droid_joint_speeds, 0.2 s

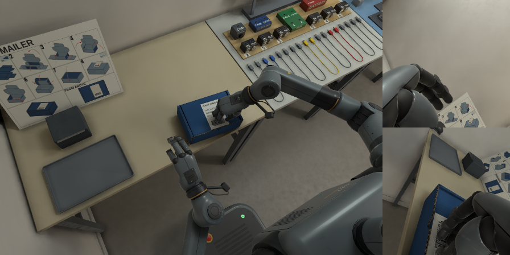R joints 32 49 -36 100 -102 60 147, 502 -61 940, 3 4 -100, 37 93 5, 10, tips 16 34 124, 25 60 125, 6 60 125, -13 40 67. L joints -23 46 -31 130 -86 -45 109, 456 171 1034, 88 2 -47, -47 -2 -88, 41, tips 17 -18 123, 26 -75 125, 6 -76 124, -13 -40 67. Torso joints 700. Base. Camera 213 315 1791, 34 -26 -90, -49 -87 7

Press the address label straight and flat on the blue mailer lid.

[0.11, -0.08, 0.00, -0.25, 0.07, 0.03, -0.15, 0.89, 0.000, 0.000, 0.000, 0.000, 0.000, 0.000, 0.000, 0.000, 0.000, 0.000, 0.000, 0.000, 0.01, -0.01, 0.00, 0.00, 0.01, 0.00, -0.01, 0.57, 0.000, 0.000, 0.000, 0.000, 0.000, 0.000, 0.000, 0.000, 0.000, 0.000, 0.000, 0.000, 0.000, 0.000, 0.000, 0.00]
